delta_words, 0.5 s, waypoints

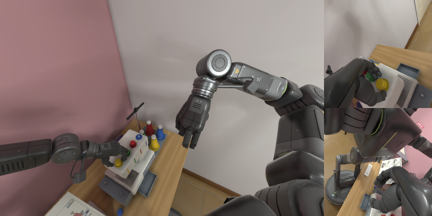R 97 298 205, 0 100 0, -51 0 -86, 34, tips 15 22 125, 23 71 126, 7 71 125, -10 40 66, -21 39 59. L -205 509 225, 0 100 0, -83 0 -55, 37, tips 15 -21 124, 24 -73 125, 6 -73 125, -10 -40 66, -21 -39 59. Base. Camera 781, 0 64 77, 100 0 0

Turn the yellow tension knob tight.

R right 0t500500500i500500500m500500500r500500499l500500500 L down 4 away 1 cw 1 close 18t500491499i500505500m500506499r500500500l500500500 B500500500
